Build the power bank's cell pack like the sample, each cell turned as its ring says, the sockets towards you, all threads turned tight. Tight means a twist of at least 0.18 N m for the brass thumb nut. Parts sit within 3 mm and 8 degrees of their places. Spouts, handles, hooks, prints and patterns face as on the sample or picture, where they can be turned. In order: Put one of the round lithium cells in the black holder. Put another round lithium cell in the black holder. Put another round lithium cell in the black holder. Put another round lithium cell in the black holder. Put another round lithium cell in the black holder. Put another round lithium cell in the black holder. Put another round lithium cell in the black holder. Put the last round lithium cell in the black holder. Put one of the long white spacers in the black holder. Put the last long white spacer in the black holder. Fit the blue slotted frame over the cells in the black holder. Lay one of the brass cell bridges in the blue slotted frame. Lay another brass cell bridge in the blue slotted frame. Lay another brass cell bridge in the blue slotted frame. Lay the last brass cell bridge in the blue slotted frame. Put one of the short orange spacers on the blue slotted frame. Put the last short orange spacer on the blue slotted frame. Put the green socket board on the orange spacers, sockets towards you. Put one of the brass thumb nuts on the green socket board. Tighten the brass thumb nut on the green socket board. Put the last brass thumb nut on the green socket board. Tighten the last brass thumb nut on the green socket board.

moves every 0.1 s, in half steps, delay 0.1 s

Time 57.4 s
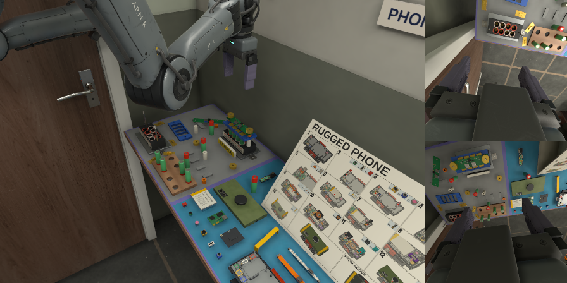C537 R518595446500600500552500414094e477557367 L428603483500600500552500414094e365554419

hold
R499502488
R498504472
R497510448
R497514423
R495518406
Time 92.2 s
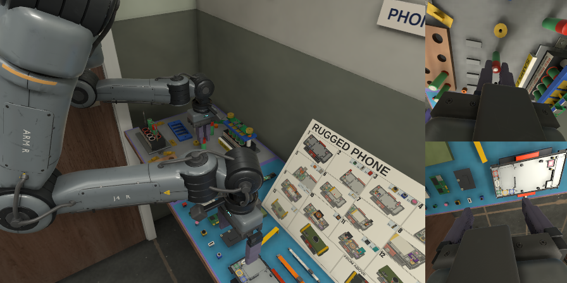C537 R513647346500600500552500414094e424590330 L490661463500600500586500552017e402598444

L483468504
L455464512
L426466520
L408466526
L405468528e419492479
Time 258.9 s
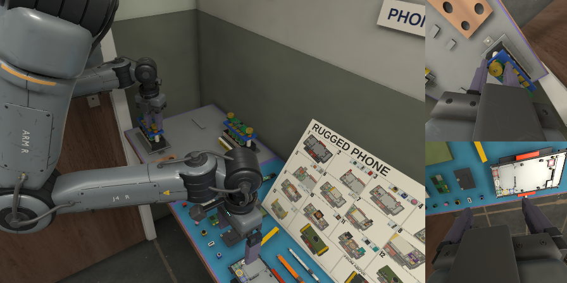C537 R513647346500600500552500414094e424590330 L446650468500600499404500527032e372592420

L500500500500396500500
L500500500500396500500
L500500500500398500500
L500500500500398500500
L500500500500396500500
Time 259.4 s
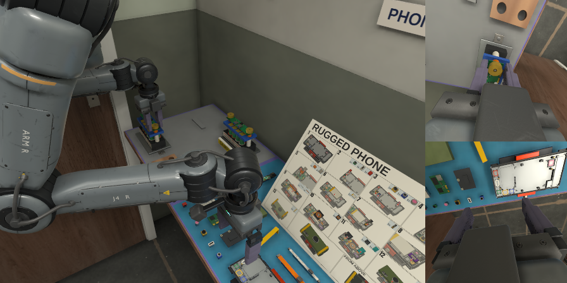C537 R513647346500600500552500414094e424590330 L446650468501600499426500433032e367591424

L501500502501396502500
L501500502501398502500
L500500500500398500500e489502532
L500500500500396500500
L500500500500396500500
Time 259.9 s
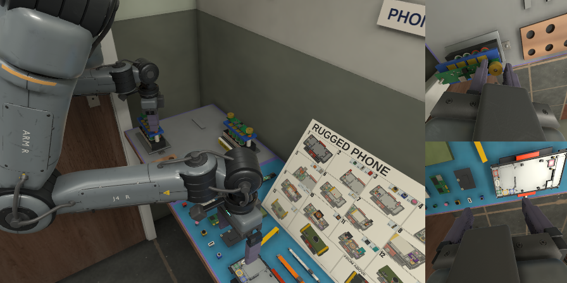C537 R513647346500600500552500414094e424590330 L446650468501600500517500401032e363591432

L500498500500398500500
L500500500500398500500
L500500500500396500500
L500500500500396500500
L500500500500396500500
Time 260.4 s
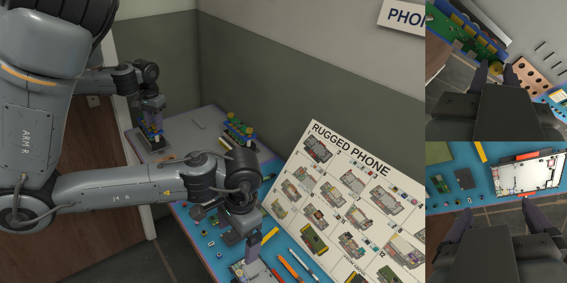C537 R513647346500600500552500414094e424590330 L446650468500600501592500461032e363592441

L500500500500398500500
L500500500500398500500
L500500500500396500500
L500500500500396500500
L500500500500404500482
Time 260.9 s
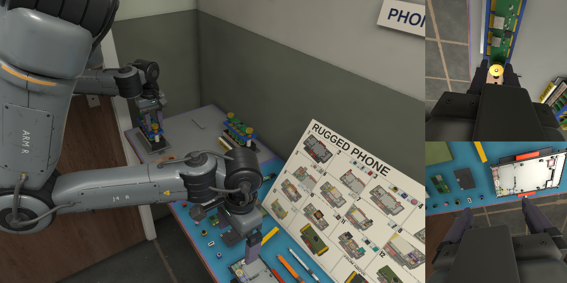C537 R513647346500600500552500414094e424590330 L446650468500600501582500557032e365593450

L500500500500438500500
L500500500498476501500
L500500500498494501500
L499500498
hold
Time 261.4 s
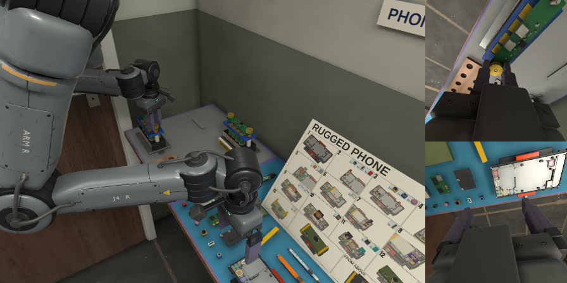C537 R513647346500600500552500414094e424590330 L446650469499600500554500584025e367593454

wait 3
L499500498500546500500
L499500498500592500500
L499500498500606500500
L499500498500606500500
L499500498500606500500
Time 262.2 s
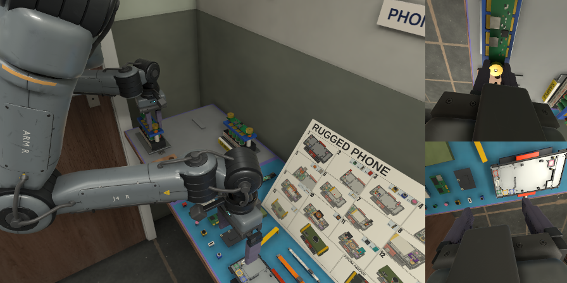C537 R513647346500600500552500414094e424590330 L446650469499600501594500534025e365593449

L499500498500608500500
L499500498500608500500
L499500498500608500500
L499500498500608500500
L499500498500608500500
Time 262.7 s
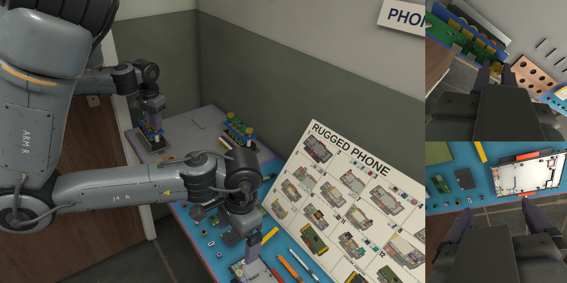C537 R513647346500600500552500414094e424590330 L446650469500600501578500437025e363592440

L499500498498608501500
L499500498498606501500
L499500498500606500500
L499500498500606500500e505498477
L499500498500606500500
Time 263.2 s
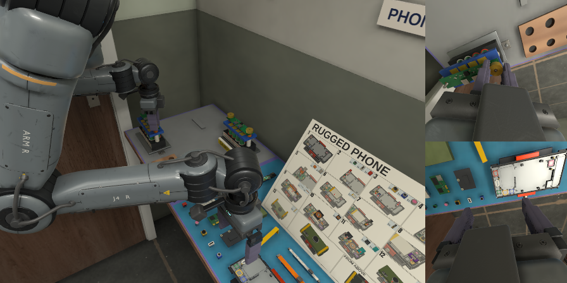C537 R513647346500600500552500414094e424590330 L446650469501600500486500401025e364591431

L499500498500606500500
L499500498500606500500
L499500498500604500500
L499500498500592500500
L499500498500576500500
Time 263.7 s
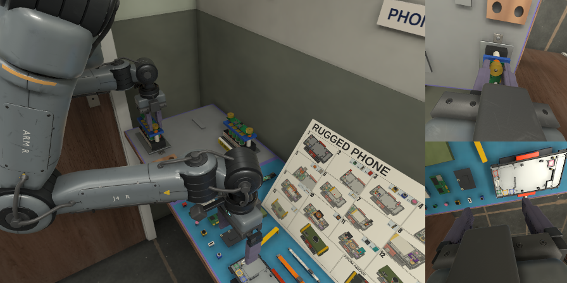C537 R513647346500600500552500414094e424590330 L446651468500600500409500459025e367591424

L499500498500570500500
L498500501500568500500e510500493
L498500501500570500500
L499500498500568500500
L499500498500542500500
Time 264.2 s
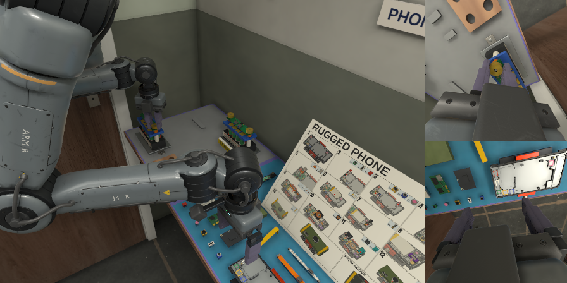C537 R513647346500600500552500414094e424590330 L446650468500600499403500524025e370591421

L500500500500514500500
hold
hold
L500500500500538500500
L500500500500568500500
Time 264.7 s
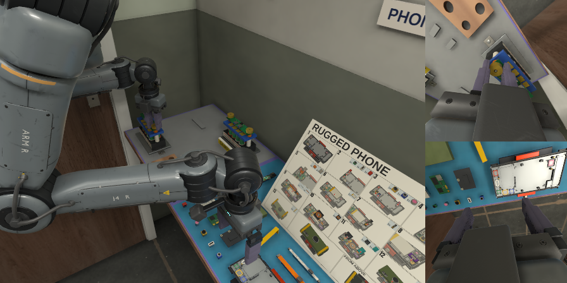C537 R513647346500600500552500414094e424590330 L446650468500600499408500539025e371591421

L500500500500548500500
L500500500500516500500
hold
hold
L500500500500536500500
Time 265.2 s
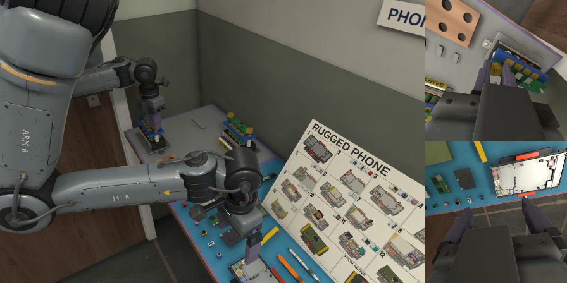C537 R513647346500600500552500414094e424590330 L446650468500600500423500564023e374592420

L500500500500568500500
L500500500500550500500
L500500500500520500500
hold
hold
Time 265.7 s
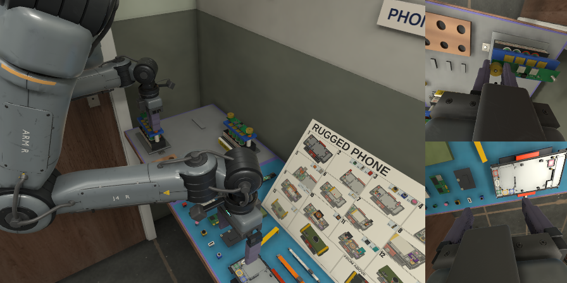C537 R513647346500600500552500414094e424590330 L446650468499600500447500585025e376592419

L500500500500502500510
L500500500500500500508
hold
hold
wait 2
L500500500500494500500
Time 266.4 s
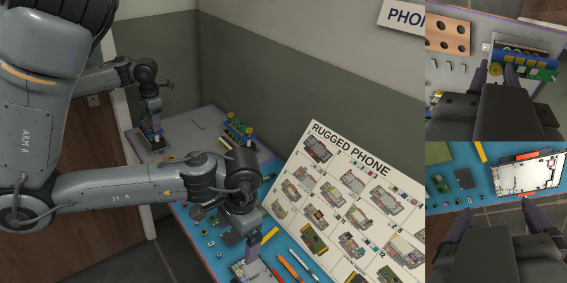C537 R513647346500600500552500414094e424590330 L446650468499600500448500585033e376592419

L500500500500454500500
L500500500500414500500
L500500500500396500500
L502500499500392500500
L500500500500392500500
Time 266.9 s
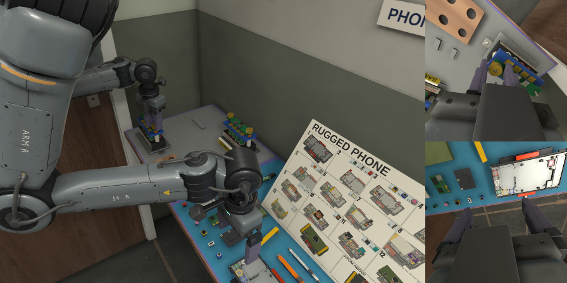C537 R513647346500600500552500414094e424590330 L446650468500600499411500545033e373592420

L500500500500394500500
L500500500500394500500
L500500500500392500500
L500500500500392500500
L501500502500394500500e481500528
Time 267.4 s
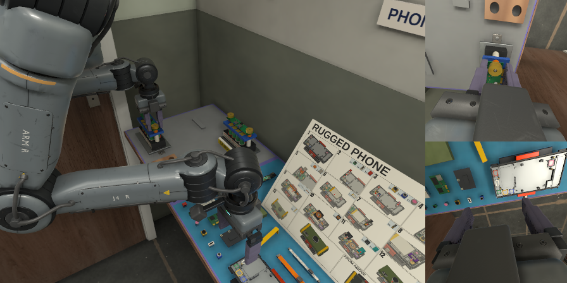C537 R513647346500600500552500414094e424590330 L446651468500600499416500445033e367591424

L501500502500394500500
L500500500500394500500
L500500500500394500500
L500500500500392500500
L500500500500394500500
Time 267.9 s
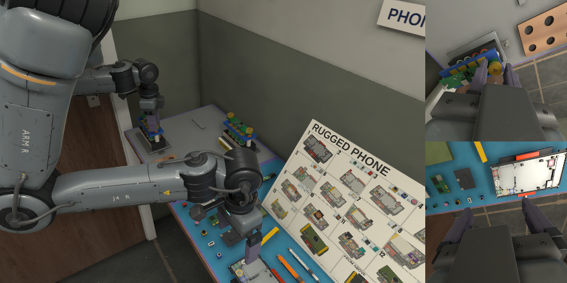C537 R513647346500600500552500414094e424590330 L446651468501600500504500400033e363591432

L500500500500394500500
L500500500500392500500
L500500503500400500500
L498500501498440501500
L500500500498480501500
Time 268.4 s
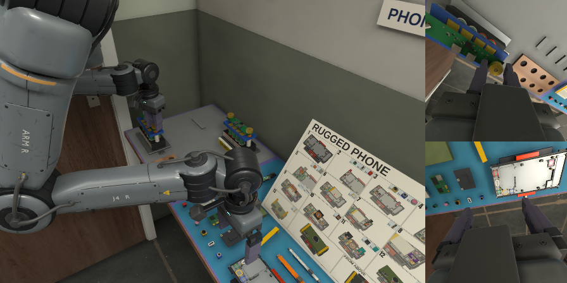C537 R513647346500600500552500414094e424590330 L446651469501600501587500451033e363592440

hold
hold
L500484500
L507468495500500500507
L537470486500492500500
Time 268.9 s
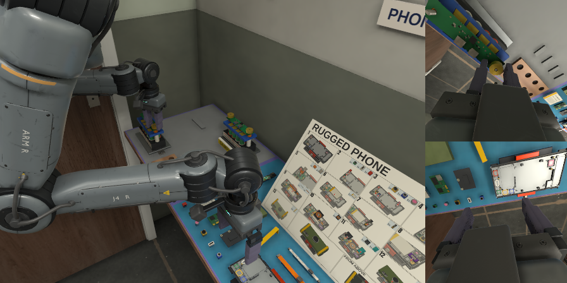C537 R513647346500600500552500414094e424590330 L446649468500600500591500459033e363592442

L568484474500484500500
L588504465500480500500
L593520461500478500500
L593530461500478500500
L591534463499478498500
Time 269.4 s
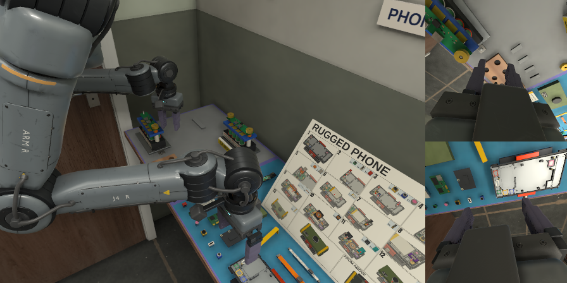C537 R513647346500600500552500414094e424590330 L464647461500600501596501473040e378596454

L591536463499478498500
L588536462499478498500
L585534464500480500500
L577532467500480500500
L560522477500486497500
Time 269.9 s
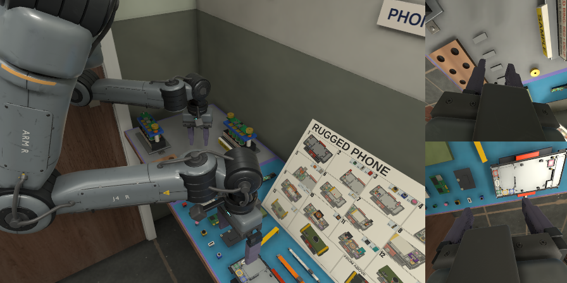C537 R513647346500600500552500414094e424590330 L489658451499600501600501494040e403598446

L538514485500492497500
L517508493500496500500
L505502497500498500500
hold
L498500501
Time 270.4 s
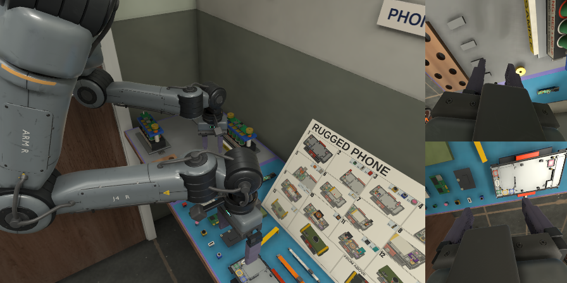C537 R513647346500600500552500414094e424590330 L499661447500600501600500502040e413597441

hold
hold
hold
Le491502504
Le484504509
hold
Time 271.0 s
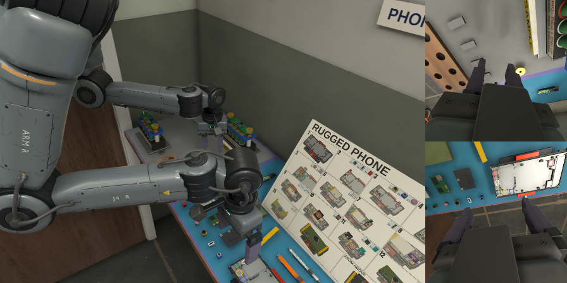C537 R513647346500600500552500414094e424590330 L499661447500600501600500502040e412597442

Le487502506
hold
Le489502505
hold
hold
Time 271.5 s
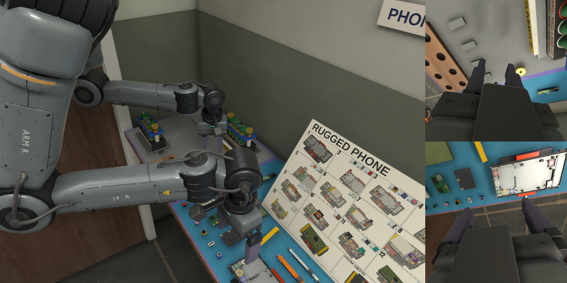C537 R513647346500600500552500414094e424590330 L499661447500600501600500502040e409597444

L510504497500500500500e509498509
L525508497503500500500e524496513
L541512496
L554516486503500500500
L558516478500500500500
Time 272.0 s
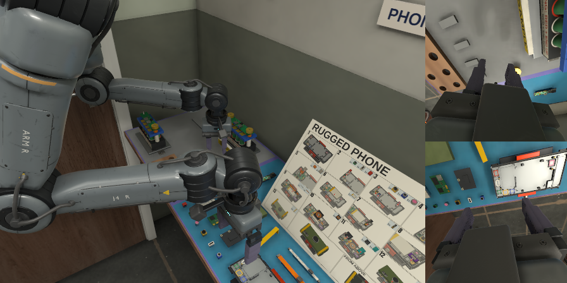C537 R513647346500600500552500414094e424590330 L504663447499600502600501502040e414597446

L553516475
L539512475496500498500
L522508479
L509504489
hold
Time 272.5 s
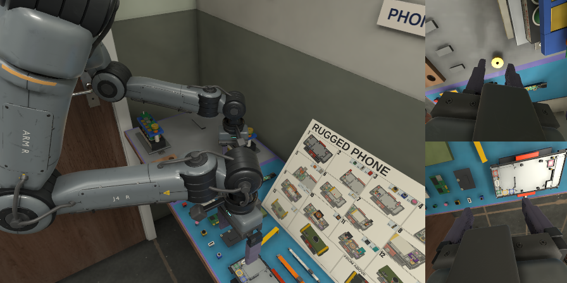C537 R513647346500600500552500414094e424590330 L516667440500600501600500502040e427592443

hold
hold
L492500506500496500500
L486498512500490500500
L475496520500482500500
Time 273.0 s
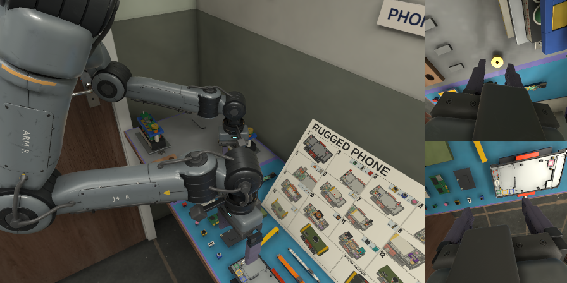C537 R513647346500600500552500414094e424590330 L515667441500600501600500504040e427593443

L467494526500476500500
L458494530498474501500
L457496533500470500500
L455500534500468500500
L455500534500470500500
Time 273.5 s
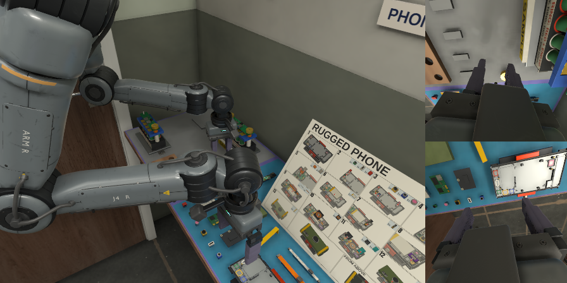C537 R513647346500600500552500414094e424590330 L505665448500600501596500529040e417596444

L459500532500472500500
L465502527500474500500
L474502518501480502500
L484500512501488502500
L492500506
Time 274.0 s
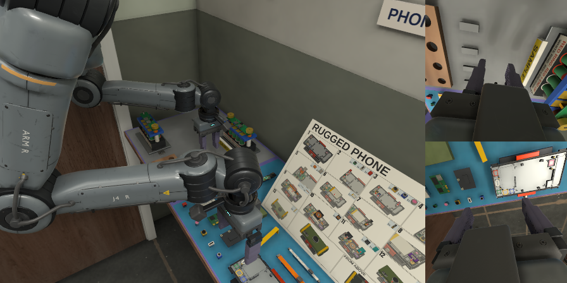C537 R513647346500600500552500414094e424590330 L495666456500600501586500551040e407598444

L497500502500498500500
hold
hold
B500499500
B504491500
B509477500
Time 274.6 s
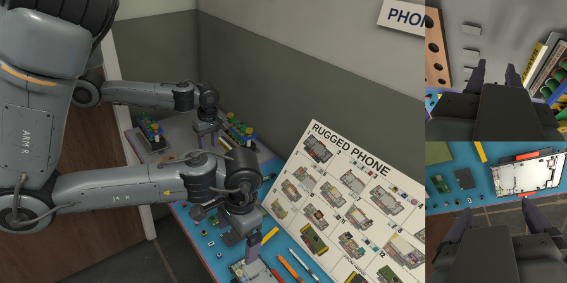C537 R513647346500600500552500414094e424590330 L495666456499600501585500552040e406598444

B514464500
L510500493 B517456500
B518456500
B515464500
B509477500
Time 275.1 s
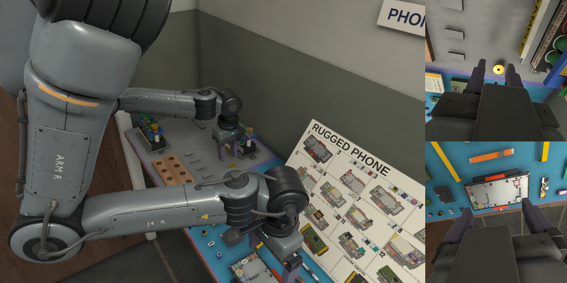C537 R532647332500600500552500414094e440590318 L513666442500600500585500552040e423598432

hold
hold
L493500505
hold
hold
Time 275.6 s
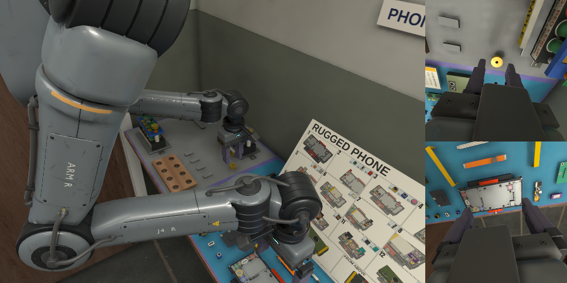C537 R534647330500600500552500414094e445590314 L516666440499600501585500552040e428598428

hold
hold
L501510502
L503520500
L503528500499500498500
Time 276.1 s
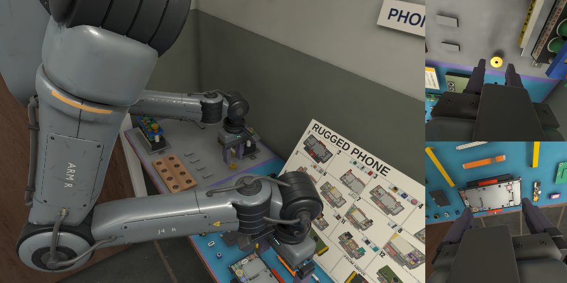C537 R534647330500600500552500414094e445590314 L516667440499600501585500552040e428598428

L500532500
L499530498
L500522500
L501512502
hold
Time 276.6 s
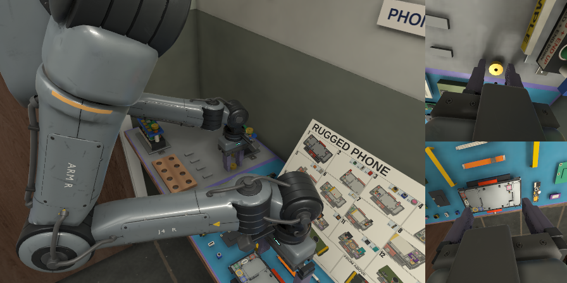C537 R534647330500600500552500414094e445590314 L516674440500600500585500552040e430598426

hold
L500498500500500500479
hold
hold
hold
hold
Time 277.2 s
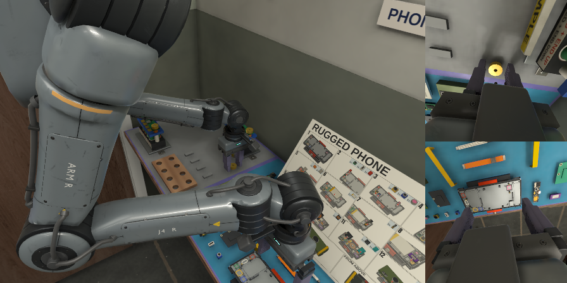C537 R534647330500600500552500414094e445590314 L516674440500600500585500552032e430598426

hold
hold
hold
L500488500
L499476498
L500472500
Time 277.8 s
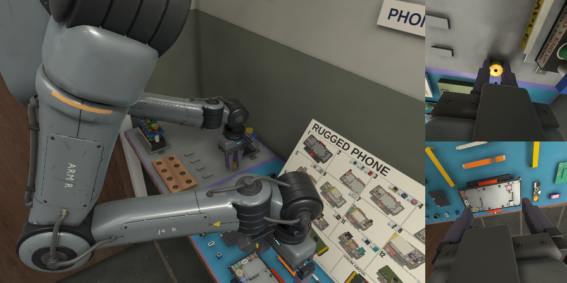C537 R534647330500600500552500414094e445590314 L516672440500600500585500552025e429598426

L500474500
L500484500
L500496500
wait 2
B499501500
B496509500
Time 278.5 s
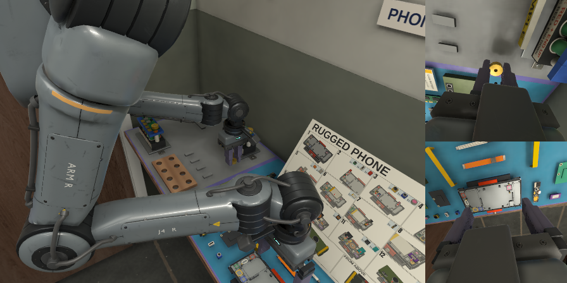C537 R534647330500600500552500414094e445590314 L516668440500600500585500552025e428598427

B491523500
B486536500
B483544500
B483544500
B485536500
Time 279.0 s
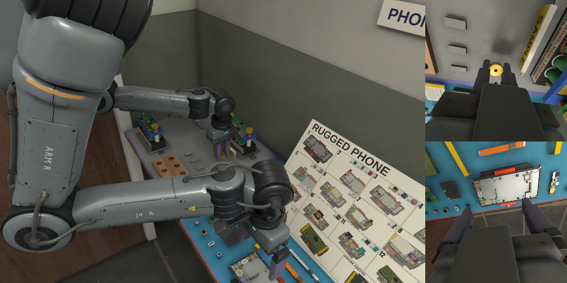C537 R522647339500600500552500414094e433590324 L504668450500600500585500552025e416598436

B491522500
B497508500
hold
hold
hold
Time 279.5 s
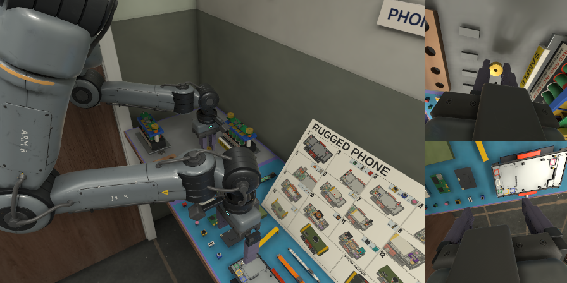C537 R513647346500600500552500414094e424590330 L495668456500600500585500552025e407598443

hold
hold
hold
L496486501
L487470502
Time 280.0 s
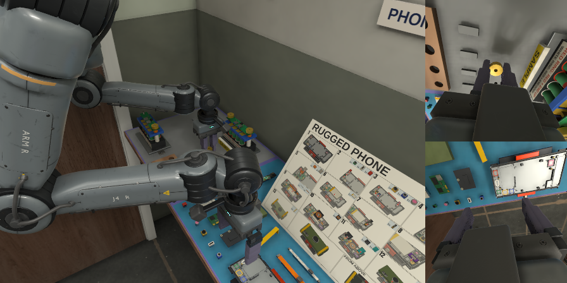C537 R513647346500600500552500414094e424590330 L495668456500600500585500552025e407598443

L461460508
L434458515
L416456520
L413454522
L414454527
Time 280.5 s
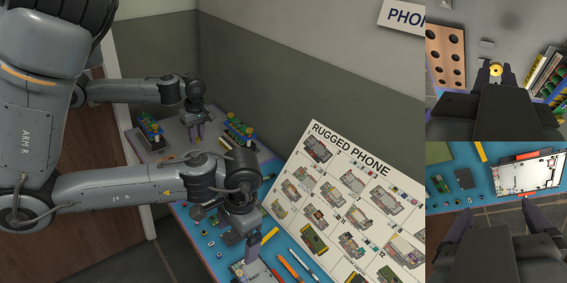C537 R513647346500600500552500414094e424590330 L482657459501600500585500552025e393598444

L416454530
L417454534
L417458539
L420474549
L421490558
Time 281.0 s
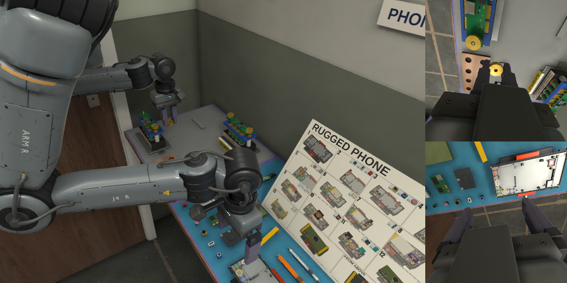C537 R513647346500600500552500414094e424590330 L458645468501600500585499552025e372595440

L424496566
L429500570
L435502571e522498455
L442502568
L458504552
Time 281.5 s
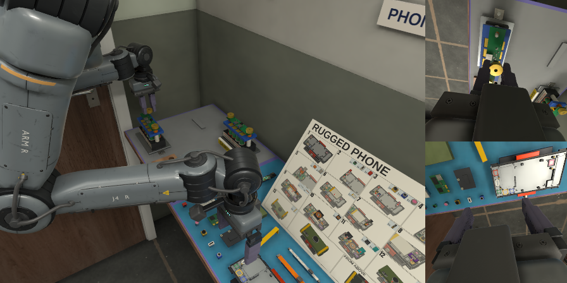C537 R513647346500600500552500414094e424590330 L437643486500600500585500552025e371593426

L474504533
L489504515
L498502504
hold
hold
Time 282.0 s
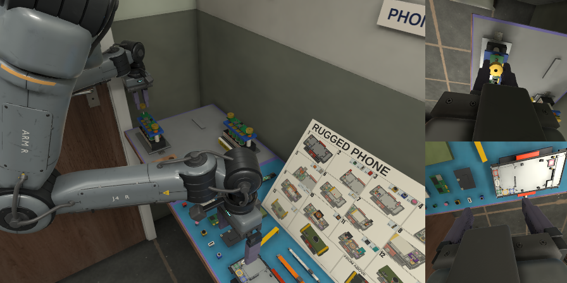C537 R513647346500600500552500414094e424590330 L430644494500600500585500552025e375593423

L500510500
L500520500
L502520499
L502518499
L500516500
